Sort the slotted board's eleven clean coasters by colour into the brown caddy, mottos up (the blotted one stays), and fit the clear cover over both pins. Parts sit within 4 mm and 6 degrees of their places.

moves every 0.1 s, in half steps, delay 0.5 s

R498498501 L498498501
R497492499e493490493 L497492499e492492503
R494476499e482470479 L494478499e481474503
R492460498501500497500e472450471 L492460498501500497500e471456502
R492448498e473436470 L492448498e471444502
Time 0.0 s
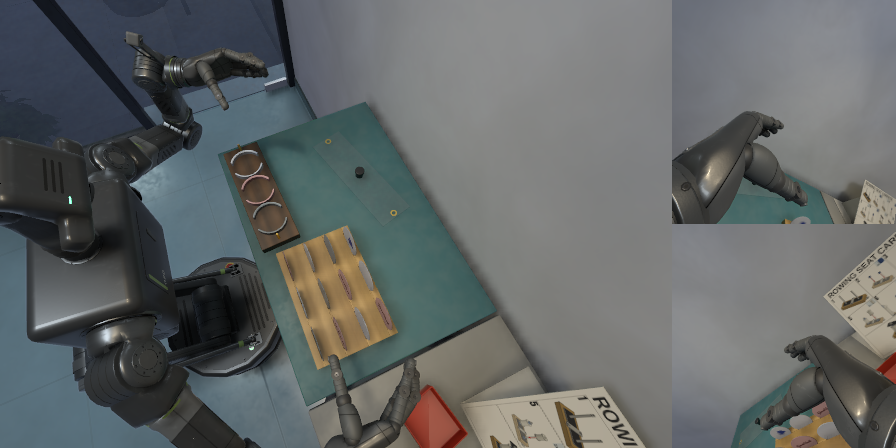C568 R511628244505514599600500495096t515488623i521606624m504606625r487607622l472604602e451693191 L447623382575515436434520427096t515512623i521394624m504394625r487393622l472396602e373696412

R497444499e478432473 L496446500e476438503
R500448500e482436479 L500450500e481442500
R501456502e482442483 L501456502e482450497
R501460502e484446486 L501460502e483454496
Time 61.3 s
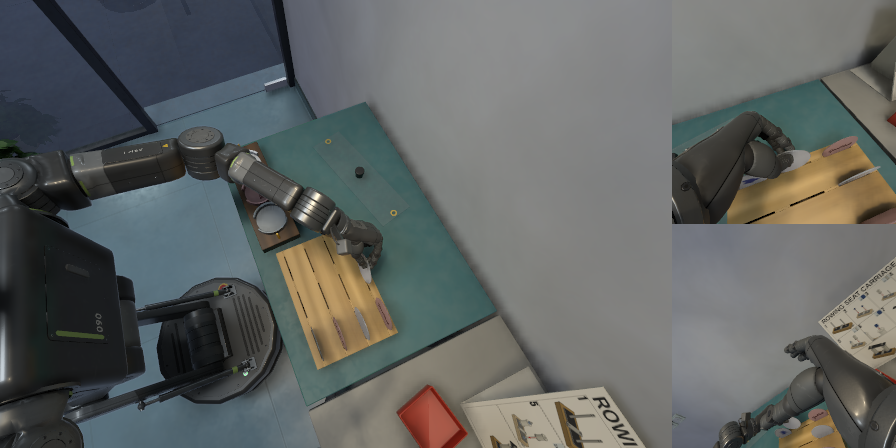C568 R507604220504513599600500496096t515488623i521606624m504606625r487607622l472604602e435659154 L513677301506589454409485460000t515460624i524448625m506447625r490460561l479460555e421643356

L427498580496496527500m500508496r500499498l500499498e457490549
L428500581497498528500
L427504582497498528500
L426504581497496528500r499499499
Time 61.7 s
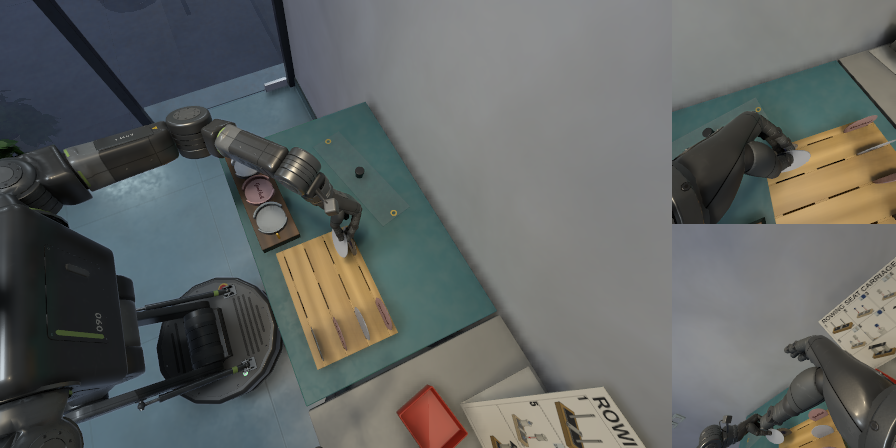C568 R507604220504514599600500496096t515488623i521606624m504606625r487607622l472604602e435659154 L498673318492587451415469458000t515460624i524448625m505447625r490459558l478459553e412641369

L426504581497494528500
L427506580496496527500
L427508580496496527500
L427510580496496527500
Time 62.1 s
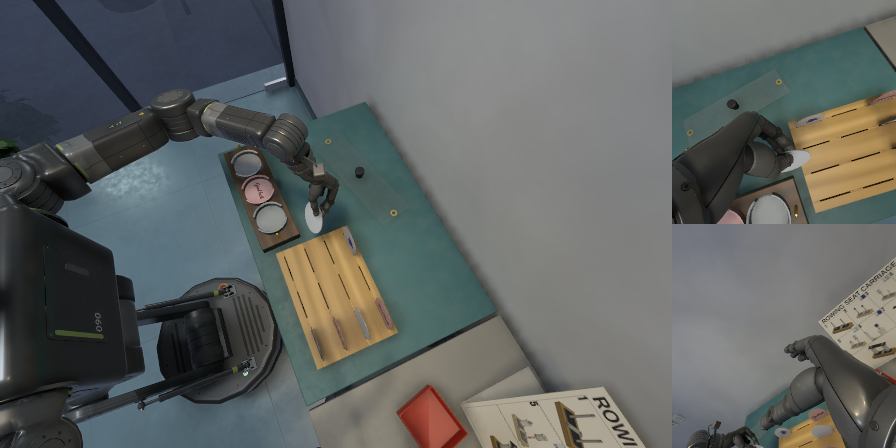C568 R507604220504514599600500496096t515488623i521606624m504606625r487607622l472604602e435659154 L482674334477583449424452457000t515460624i524448625m506447625r490458556l478458551e403639379

L429510578497496525500e458490527
L429512578496496524500e457490525
L429514578498496523500e456494521
L426518578498498523500e457498518
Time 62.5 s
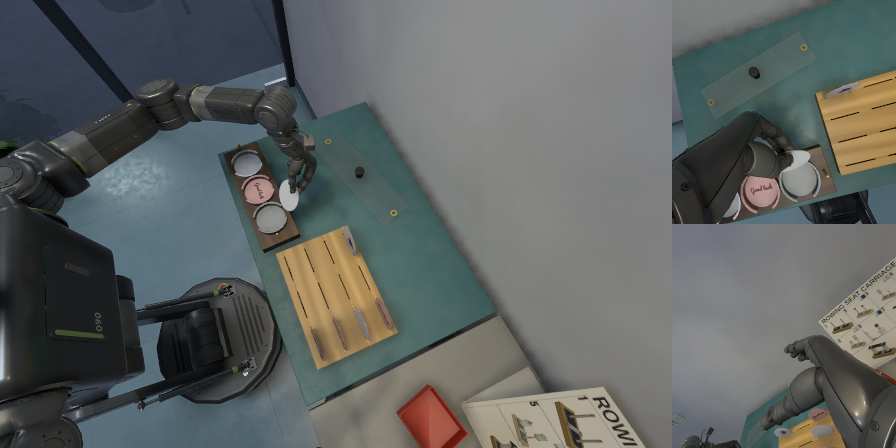C568 R507604220504514599600500496096t515488623i521606624m504606625r487607622l472604602e435659154 L466675351463575445437437456000t515460624i524448625m506447625r490458556l478458551e393639386

L428520577497498521500e459498517
L430524573496498517500
L443526560499498510500
L460528542
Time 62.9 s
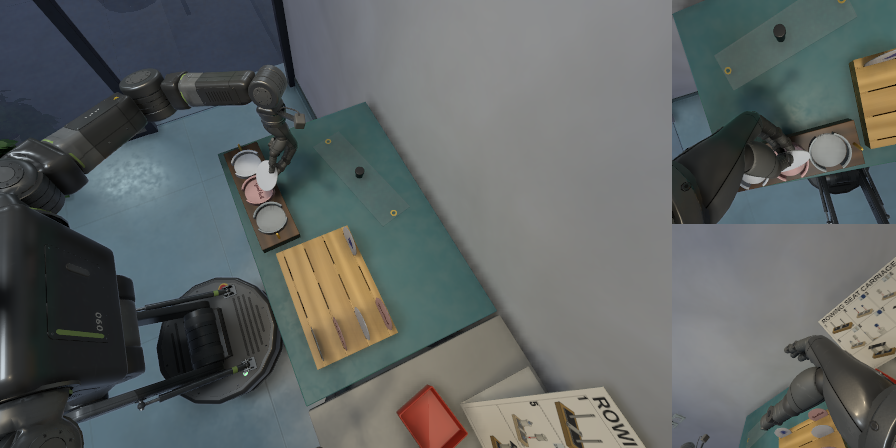C568 R507604220504514599600500496096t515488623i521606624m504606625r487607622l472604602e435659154 L451677368453566442450425456000t515460624i524448625m506447625r490458556l478458551e383638392

L478520521
L491508508
hold
hold
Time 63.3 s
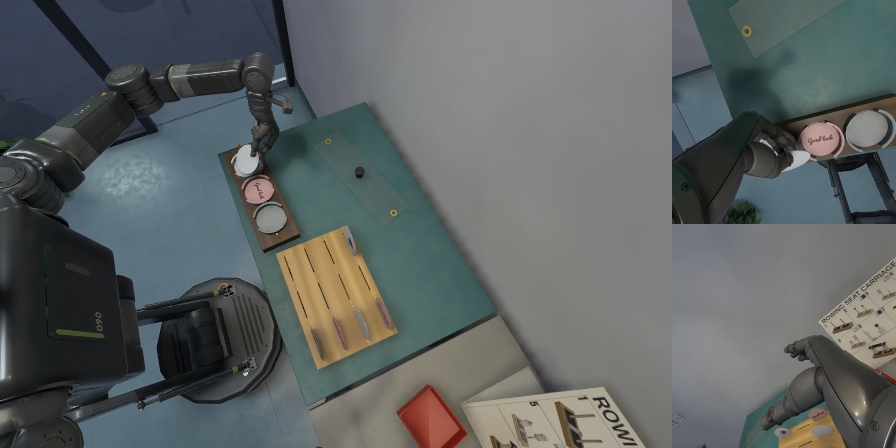C568 R507604221504514599600500496096t515488623i521606624m504606625r487607622l472604602e435659154 L437682382446559440460419457000t515460624i524448625m506447625r490458556l478458551e375638395

hold
hold
L499512498497502507500
L499528498492502514500
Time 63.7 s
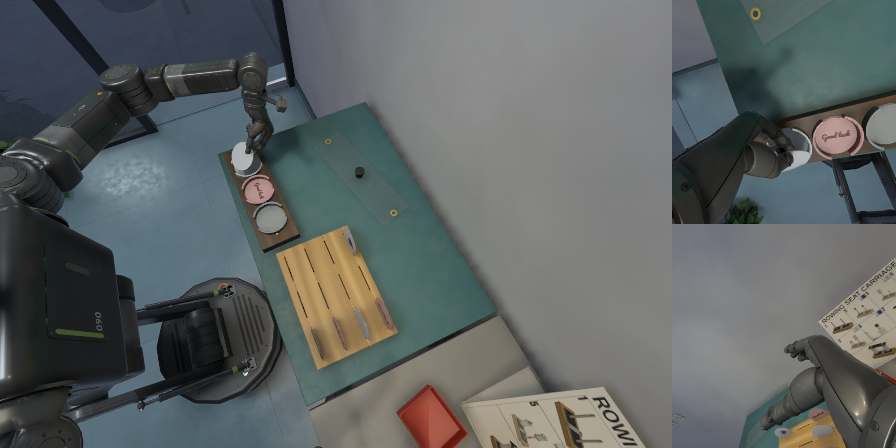C568 R507604220504514599600500496096t515488623i521606624m504606625r487607622l472604602e435659154 L434685385446559440461419456000t515460624i524448625m506447625r490458556l478458551e372638395

L500536500488502515500
L501534502487500513500t502488496i498506498m500506497r500499500
L501530502487500513500t500496499i499502499m500502499r500499500
L500522500489500512500t500501500i500499500m500499500r500501500
L500510500493500507500t500501500i500499500r500501500
